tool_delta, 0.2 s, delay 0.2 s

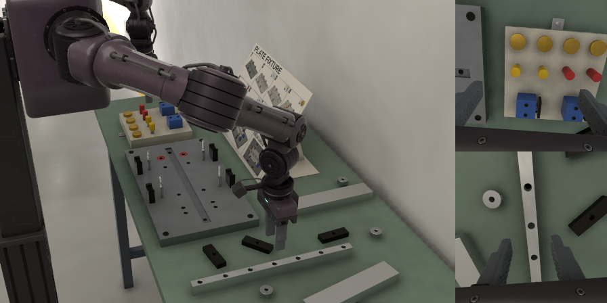R 107 856 1082, 0 100 0, -34 0 94, 44. L -258 795 1733, 0 100 0, -32 0 95, 110. Base. Camera 963, 0 50 86, 100 0 0

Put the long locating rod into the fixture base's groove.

R499500541 L500500500 B500500500
